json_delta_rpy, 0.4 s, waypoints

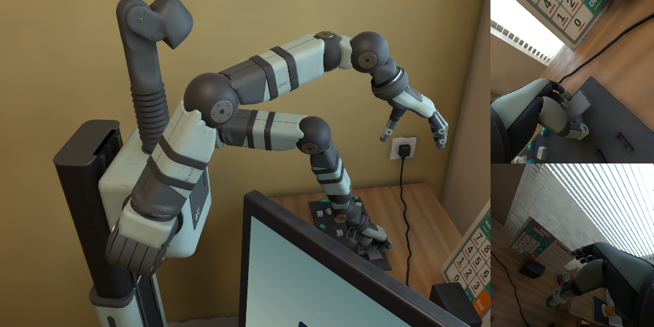R 562 15 565, 0 0 -100, 100 0 0, 81, tips 13 -10 103, 18 89 104, 3 90 105, -11 90 102. L 556 261 13, 1 -1 -100, -97 -24 -1, 21, tips 13 -15 91, 14 -61 92, 6 -36 62, -8 -34 55. Base. Camera 402 -822 1065, -16 81 -56, 99 16 -6

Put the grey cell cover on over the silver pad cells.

{"right": {"position": {"x": 0.2, "y": 0.2, "z": -0.2}}, "left": {"position": {"x": -0.1, "y": 0.0, "z": 4.9}, "grip": 0.07, "thumb": {"thumb_x": 1.9, "thumb_y": -15.6, "thumb_z": -4.3}, "index": {"index_x": 3.1, "index_y": 14.5, "index_z": -5.6}, "middle": {"middle_x": 0.0, "middle_y": -0.1, "middle_z": -4.7}, "ring": {"ring_x": 0.0, "ring_y": 0.0, "ring_z": -3.4}}}
